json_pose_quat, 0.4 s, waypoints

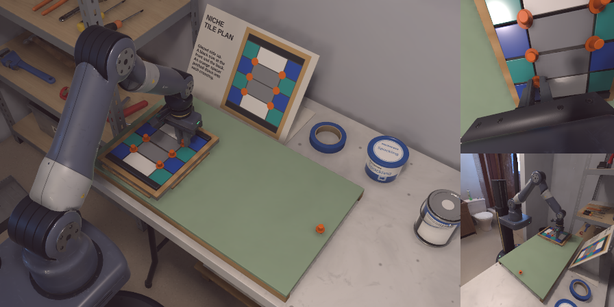R 552 72 815, 0 0 -100, -11 99 0, 13. Base. Camera -158 -632 1917, 52 39 -76, 60 -80 0
{"arm": {"position": [0.552, 0.072, 0.815], "rotation": [0.002, -0.055, 0.998, 0.000], "gripper": 0.013}, "base": [0.000, 0.000, 0.000]}

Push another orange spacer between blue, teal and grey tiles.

{"arm": {"gripper": 0.028}}
